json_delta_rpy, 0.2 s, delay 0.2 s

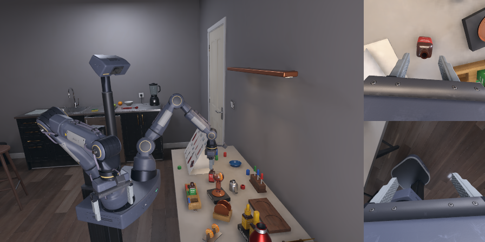R 239 -410 329, 0 0 -100, -50 -87 0, 110. L 440 392 121, 0 0 -100, 1 -100 0, 58. Base. Camera 670 -970 808, -29 92 -26, 96 29 -4

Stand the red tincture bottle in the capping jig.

{"right": {"position": {"x": 0.4, "y": 0.1, "z": 0.0}}, "left": {"position": {"x": -0.1, "y": 0.1, "z": -20.6}}}
